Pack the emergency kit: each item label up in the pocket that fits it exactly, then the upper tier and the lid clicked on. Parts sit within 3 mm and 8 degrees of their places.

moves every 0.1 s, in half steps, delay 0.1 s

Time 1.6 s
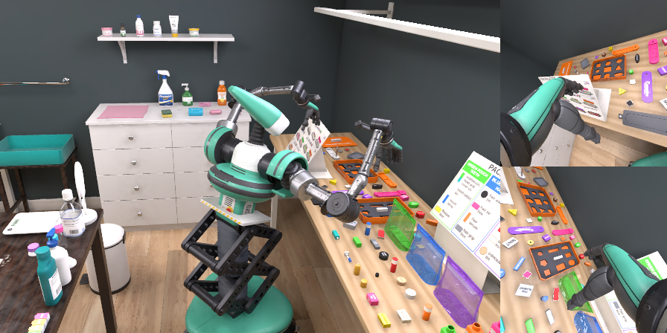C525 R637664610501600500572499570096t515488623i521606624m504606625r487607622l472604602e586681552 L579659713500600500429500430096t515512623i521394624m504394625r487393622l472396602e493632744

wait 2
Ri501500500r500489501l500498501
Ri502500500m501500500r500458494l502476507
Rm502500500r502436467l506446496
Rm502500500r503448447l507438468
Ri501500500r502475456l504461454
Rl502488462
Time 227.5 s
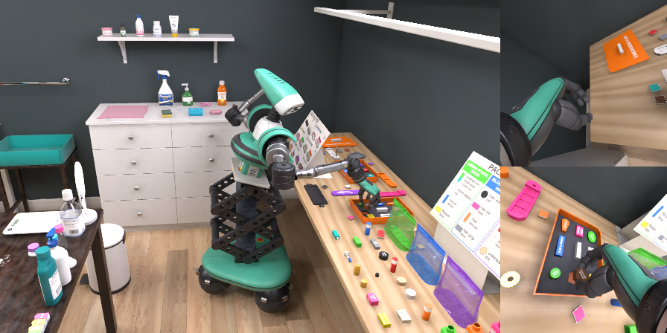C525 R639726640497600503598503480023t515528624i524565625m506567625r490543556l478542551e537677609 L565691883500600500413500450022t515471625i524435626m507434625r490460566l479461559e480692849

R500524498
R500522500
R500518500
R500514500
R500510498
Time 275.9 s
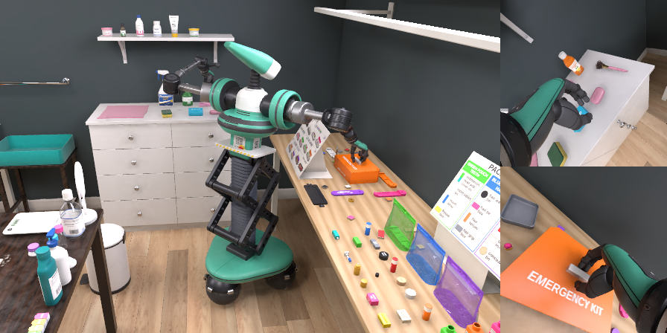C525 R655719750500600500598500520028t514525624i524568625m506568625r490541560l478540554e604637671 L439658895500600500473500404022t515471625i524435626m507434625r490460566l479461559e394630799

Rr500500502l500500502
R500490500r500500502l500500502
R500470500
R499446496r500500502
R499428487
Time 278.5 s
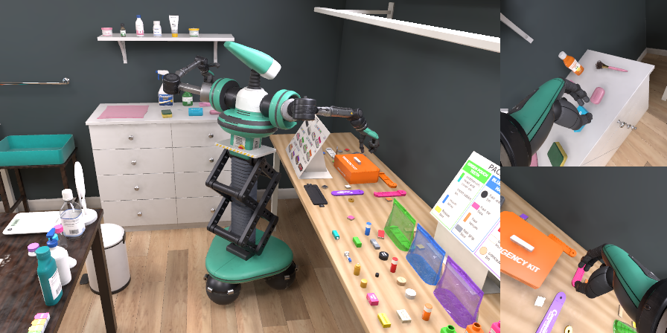C525 R651687707500600500598500520028t514525624i524568625m506568625r490541566l479539559e560621652 L439658895500600500472500404022t515471625i524435626m507434625r490460566l479461559e394630799

done
